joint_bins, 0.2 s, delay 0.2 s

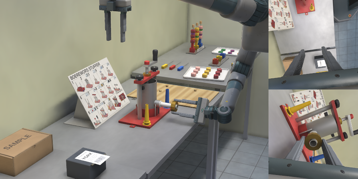R joints 18 14 -97 84 -72 -92 -129, 463 -16 71, 100 -2 0, -1 -49 87, 55. L joints 120 53 -115 99 -73 87 -51, 598 370 493, 0 0 -100, -100 3 0, 57. Torso joints 883. Camera -261 1982 884, 41 -85 -32, -90 -43 0

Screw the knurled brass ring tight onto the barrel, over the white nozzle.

134 127 130 123 133 133 131 89 128 128 128 128 128 128 128 113 128
